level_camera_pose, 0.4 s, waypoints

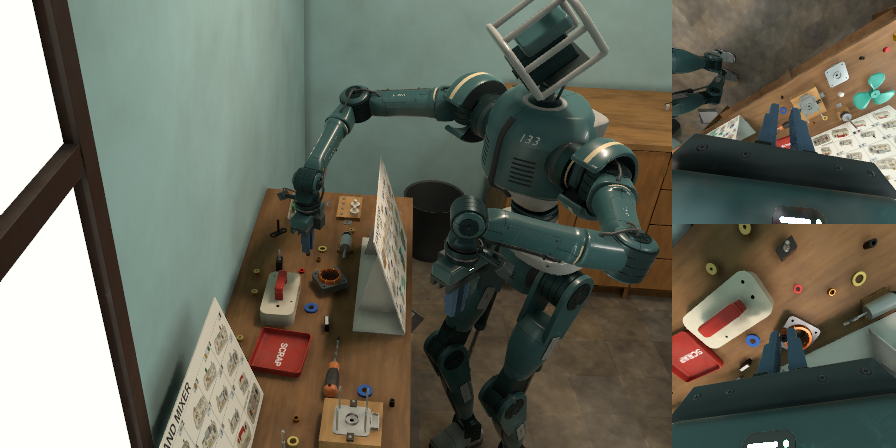R -55 1145 1562, 0 100 1, 41 -1 91, 11. L 245 904 1045, 0 100 0, -76 0 -65, 16. Base. Camera 1275, 1 56 83, 100 -2 0
R486786640500600501541499591011 L561726511500600500424500435016 B500500500

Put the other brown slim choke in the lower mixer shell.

R486786640500600501541499591000 B462448499
